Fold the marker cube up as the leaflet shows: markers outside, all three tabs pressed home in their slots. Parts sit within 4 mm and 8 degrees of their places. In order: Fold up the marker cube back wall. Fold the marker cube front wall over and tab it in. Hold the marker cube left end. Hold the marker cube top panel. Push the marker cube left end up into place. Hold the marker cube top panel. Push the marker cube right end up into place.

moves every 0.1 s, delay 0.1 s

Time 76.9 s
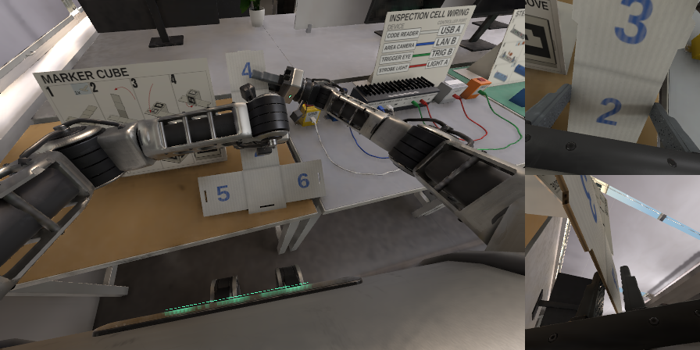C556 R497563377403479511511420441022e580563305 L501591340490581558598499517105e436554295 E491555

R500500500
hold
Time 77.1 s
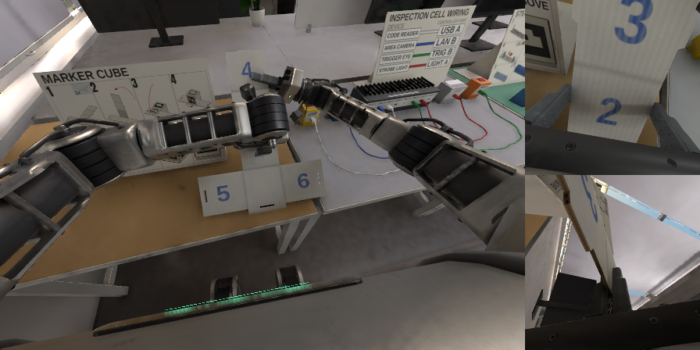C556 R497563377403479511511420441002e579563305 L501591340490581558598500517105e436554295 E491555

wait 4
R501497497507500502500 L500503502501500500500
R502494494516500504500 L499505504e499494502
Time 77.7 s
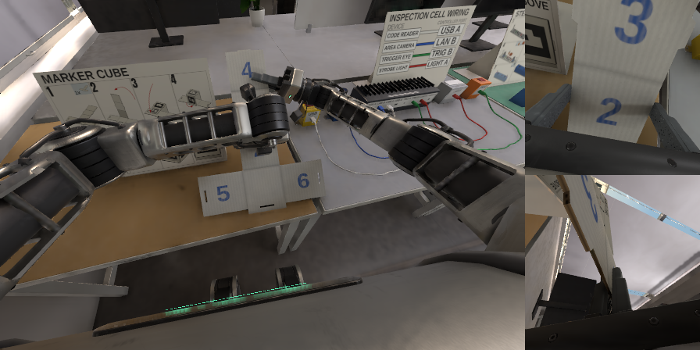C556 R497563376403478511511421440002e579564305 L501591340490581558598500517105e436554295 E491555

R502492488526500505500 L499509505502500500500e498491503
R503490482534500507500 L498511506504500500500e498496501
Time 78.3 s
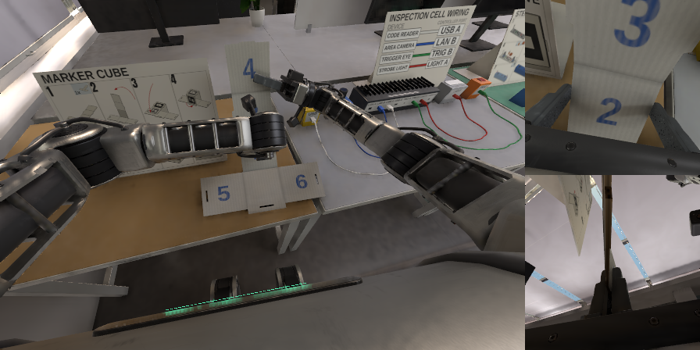C556 R499559365407465492517478404002e577568304 L500598343489577563599500517105e435554295 E491555

R507510467540499508500 L500514502504500500500e502498501
R506512470536499507500 L500513501504500501510e503499501
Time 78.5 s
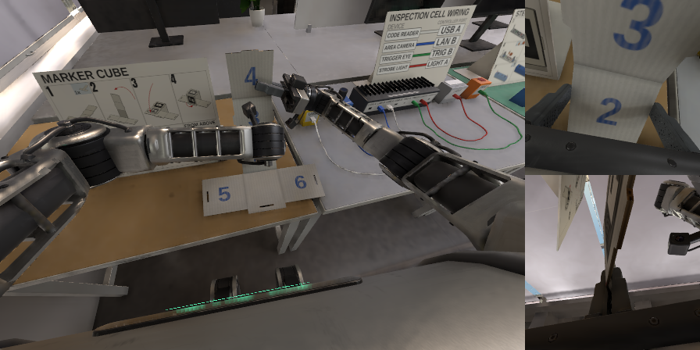C556 R501561356409465477517519403002e577570302 L500603344489575566598500517105e436553295 E491555

R505511476528499506500 L500511501503500500500e502498501
R503508484519500504500 L500507499e502495502
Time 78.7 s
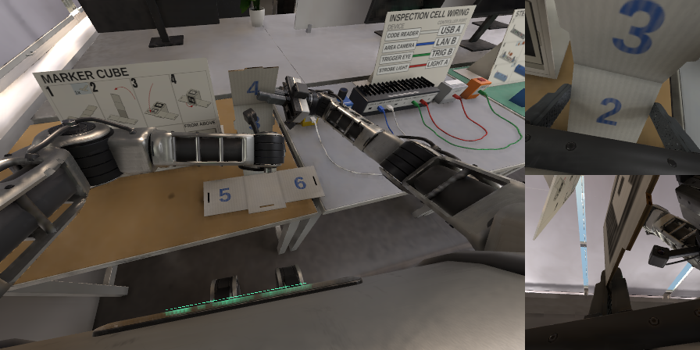C556 R502563350411468468516544411002e578572301 L500606345488573568598500517110e437553296 E491555

R502505491511500502500 L501499494501500500500e501491503
R501503495506500501500 L502492489500501501495e500490503
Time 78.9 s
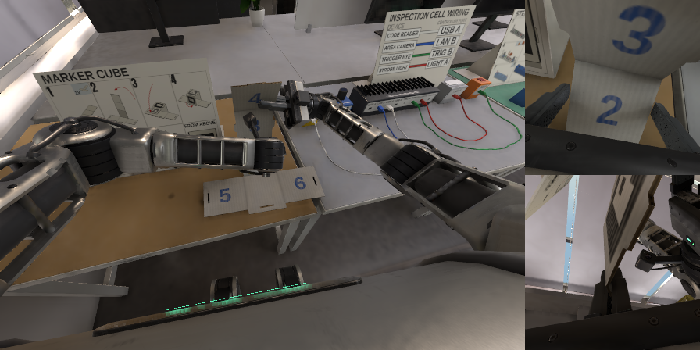C556 R502565347411469465515553416002e578572300 L500607344488572568598499518110e437552296 E491555

R500502498503500500500 L499493487495505503500
L495499486490509506490
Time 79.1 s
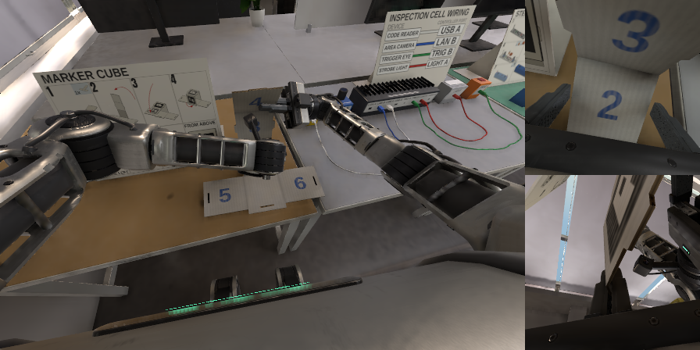C556 R503565346412470464514557419002e578572300 L501605342488572569599500517105e437550297 E491555

R500500500501500500500 L491503482485515508500
L488504477480521509488
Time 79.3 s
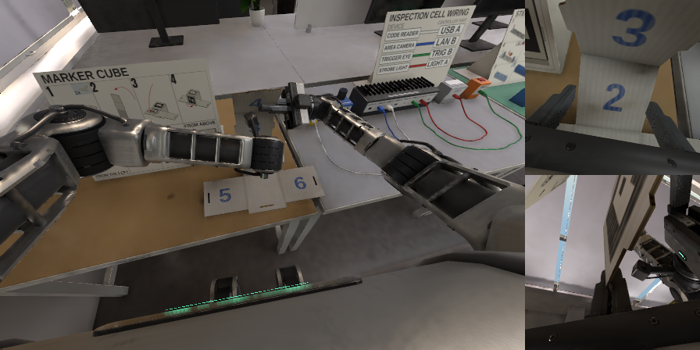C556 R503565346412471463515557419002e578572300 L500605339490576564599505510095e435548297 E491555

R500500499502500500500 L485506475478528508500
R500500499 L482508474478533505488
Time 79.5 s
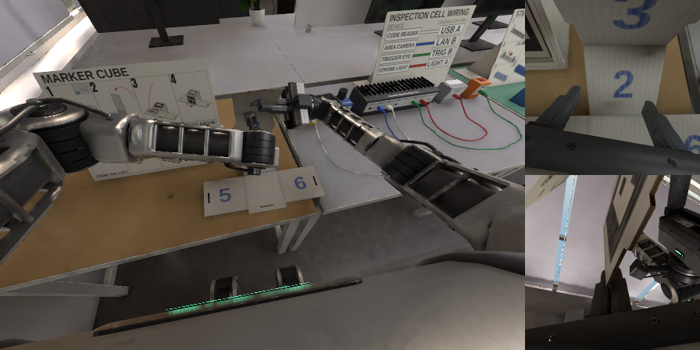C556 R503565346412471463514558420002e578572300 L497606334493584554599513493083e430545296 E491555

R500500499502500501500 L481509474481535500500
R501500499502500501500 L481509476485537496488
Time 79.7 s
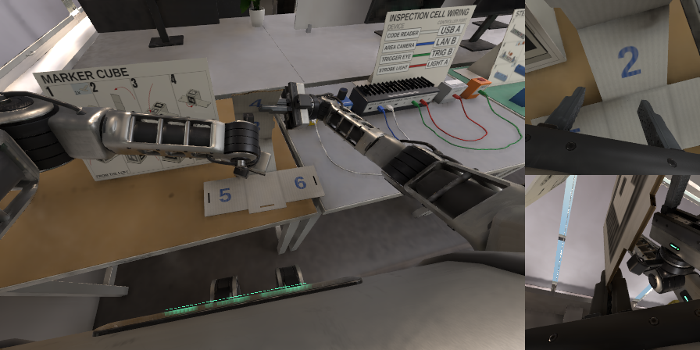C556 R503565346412471463514559420002e579572300 L493607328501592539593514466071e423542295 E491555

R500500499502500500500 L481510478492538491500
R500501498502500500500 L482510480497538487490
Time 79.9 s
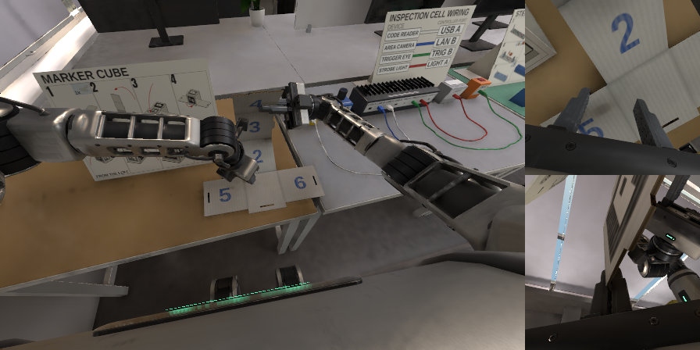C556 R503565345412471462514560421002e579572300 L488610321517596524575503434059e408541287 E491555

R500501498503500501500 L482509482503535486500
R501501497504500501500 L484507486507529486495e467502469
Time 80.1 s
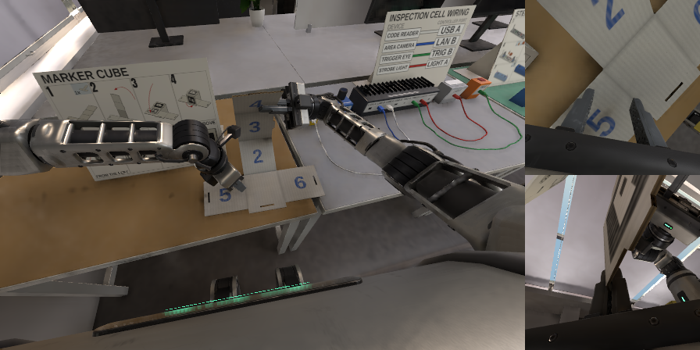C556 R503566345412472462514561422002e579572300 L485611318529594518560497420049e403542284 E491555

R501500494506500501500 L488506490508522489500
R502501490509500502500 L492505494508515492500
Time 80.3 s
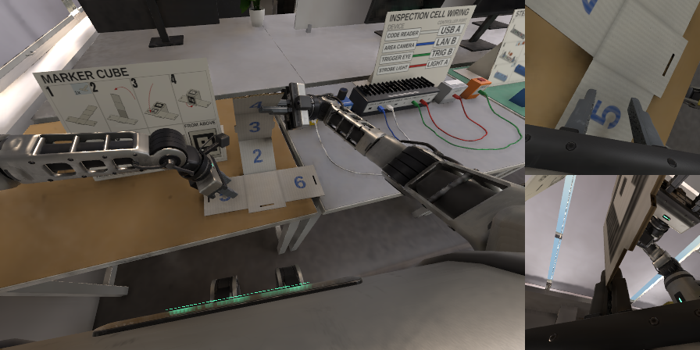C556 R503566345412472461514563423002e579572300 L481613315543589514540496408044e396543277 E491555

R504502483516500503500 L495509496504508495500
R505503475522500504500 L498512499
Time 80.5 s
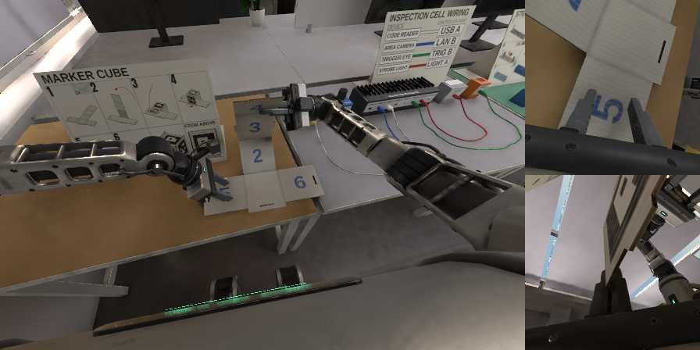C556 R503566341412474459512570430002e582573298 L479615313551585514527500404044e391544272 E491555

R506505468528500505500 L500512500
R507508464533499506500 L500510499500500501500
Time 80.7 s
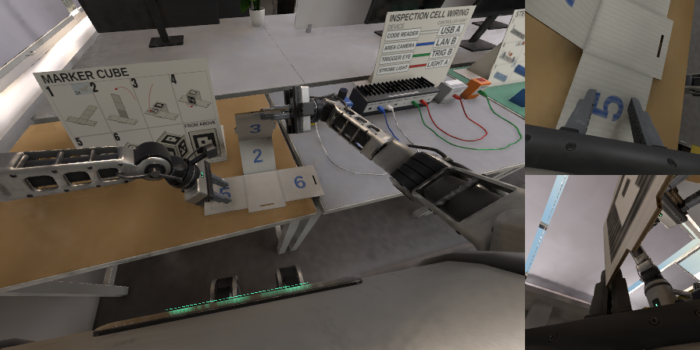C556 R504567337413478456510579440002e584574296 L479617313552584514526500403044e391545272 E491555

R508513461537499507500 L500508499
R508518460540499507500 L500508499
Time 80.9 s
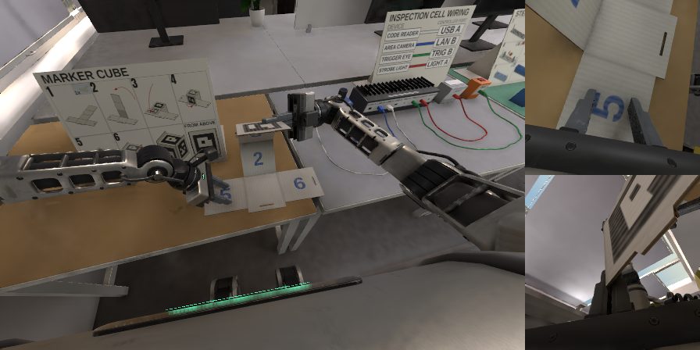C556 R506569327414488451506594468002e591576290 L479618313552584514526500403044e392546272 E491555

R508523462541499508500
R507526466541499508500e519508474
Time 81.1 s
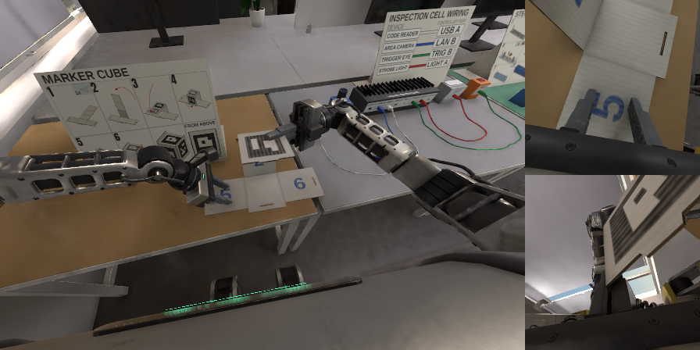C556 R507572320414497449502600490002e594577288 L479618314552584514526500403044e392546272 E491555

R506528472540499507500e516508474
R505529477539499507500
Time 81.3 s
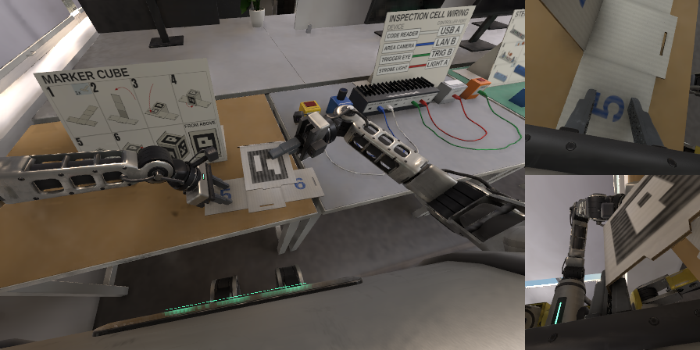C556 R509578312414508450496598522002e598579282 L479618313552584514526500403044e392546272 E491555

R504529482538499507500
R503528487536499506500
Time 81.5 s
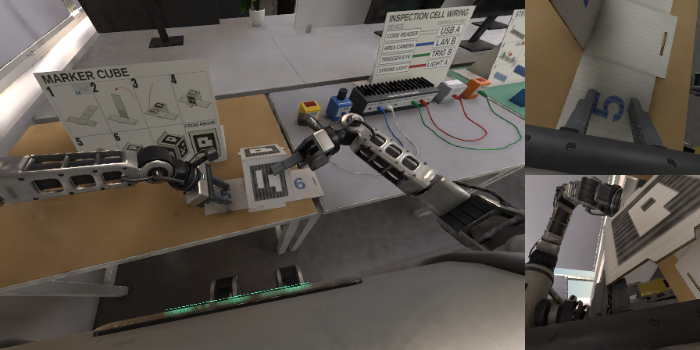C556 R510584307413518454491586550002e602580276 L479618314552584514526500403044e392546272 E491555

R502525491533499506500
R502521494529499505500
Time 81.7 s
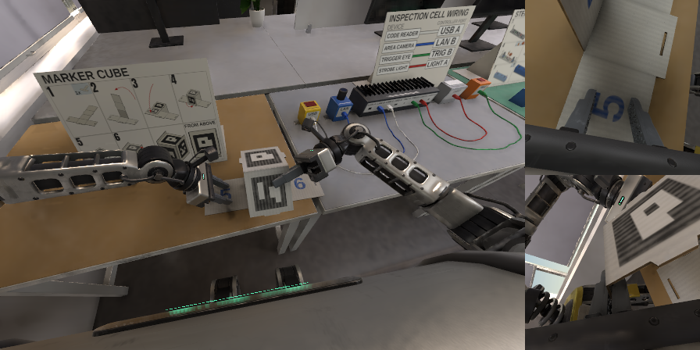C556 R510591303412526460488569572002e605581270 L479618314552584514526500403044e392546272 E491555

R501516497522499504500
R501512499516499502500
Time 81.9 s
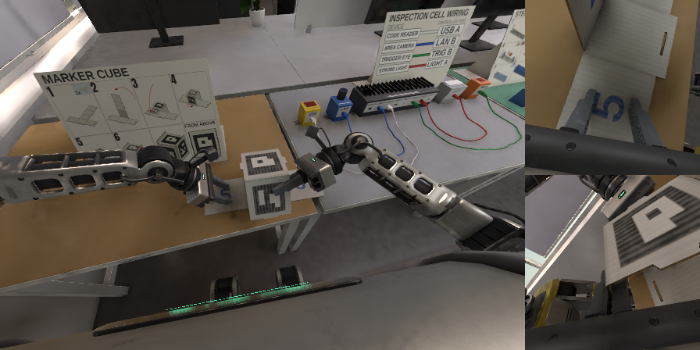C556 R510595302411531466485550585002e606581266 L479618314552584514526500403044e392546272 E491555

R501508500512499502500
R501505500508499501500
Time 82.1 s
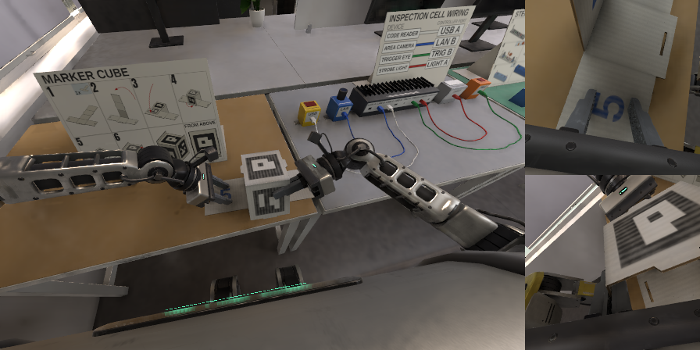C556 R510598302410533471484537592002e607582263 L479618314552584514526500403044e392546272 E491555

R500502501504500500500
hold
